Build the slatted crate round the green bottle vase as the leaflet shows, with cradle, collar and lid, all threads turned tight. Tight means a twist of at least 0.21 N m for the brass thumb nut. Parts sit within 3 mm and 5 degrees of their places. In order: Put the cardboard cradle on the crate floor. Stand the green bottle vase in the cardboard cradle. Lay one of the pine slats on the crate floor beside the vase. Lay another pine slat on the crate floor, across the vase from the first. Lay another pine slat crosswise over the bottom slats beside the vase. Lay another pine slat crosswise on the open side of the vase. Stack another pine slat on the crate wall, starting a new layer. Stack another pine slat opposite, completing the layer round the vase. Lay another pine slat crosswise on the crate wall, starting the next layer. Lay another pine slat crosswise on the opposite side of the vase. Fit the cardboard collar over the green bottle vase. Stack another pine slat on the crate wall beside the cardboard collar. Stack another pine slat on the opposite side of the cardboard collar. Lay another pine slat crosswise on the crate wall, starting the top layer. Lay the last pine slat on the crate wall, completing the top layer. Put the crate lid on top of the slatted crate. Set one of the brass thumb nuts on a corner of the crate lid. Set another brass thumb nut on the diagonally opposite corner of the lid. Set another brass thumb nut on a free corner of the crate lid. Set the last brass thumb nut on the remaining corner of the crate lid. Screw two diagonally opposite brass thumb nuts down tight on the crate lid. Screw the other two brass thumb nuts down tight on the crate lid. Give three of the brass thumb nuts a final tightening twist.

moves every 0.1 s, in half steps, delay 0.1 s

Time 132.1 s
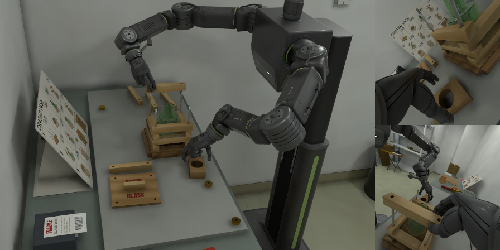C532 R478678598540592500525489404017t513523605i520553606m505552606r491536547l482535543e505633671 L522720546500600500600500507072t513503605i520418605m506419606r491466555l482467550e575646483

R503524501
R503518501
R501510502
hold
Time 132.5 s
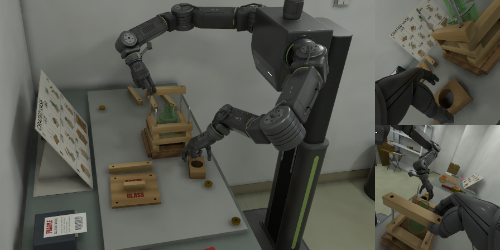C532 R478681598540592500525489404017t513523605i520553606m505552606r491536547l482535543e505633670 L522720546500600500600500507072t513503605i520418605m506419606r491466555l482467550e575646483

hold
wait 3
R504512502502500499500 L503518501
R504528502 L503536501
R503556501 L503548501
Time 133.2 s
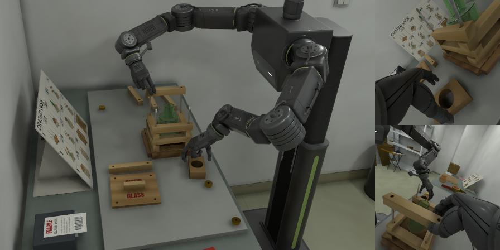C532 R478683598540592500525489404017t513523605i520553606m505552606r491536547l482535543e505634670 L522721546500600500600500507072t513503605i520418605m506419606r491466555l482467550e574647484

R503576501502500499500 L501548502
R503590501e502544474 L501534502
R503590501e504544473
R503576501500500500500e501536473
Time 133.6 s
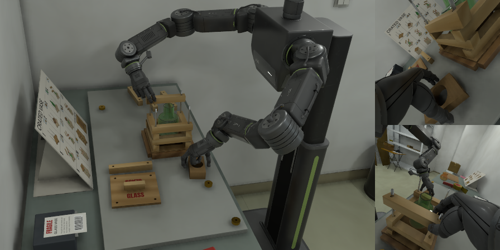C532 R478694598541591501525490404017t513523605i520553606m505552606r491536547l482535543e505641667 L522728546500600500600500507072t513503605i520418605m506419606r491466555l482467550e574650485

R504560502
R503536501t500519494
R503518501500500500500
hold
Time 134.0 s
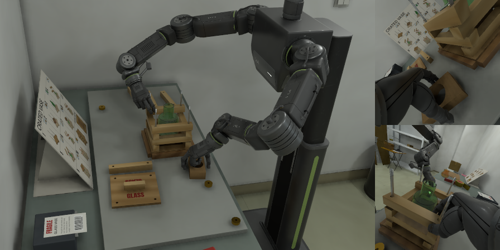C532 R478703598541591501525490404017t513523605i520553606m505552606r491536547l482535543e505644664 L522728546500600500600500507072t513503605i520418605m506419606r491466555l482467550e574651485

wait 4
R502500503
hold
hold
R504500502t500510498i499495499m500496499 Lt500495500i500505500m500504500
Rt500499500i500499500m500499500
Ri500501500m500501500 Lt500496500i500505500m500505500
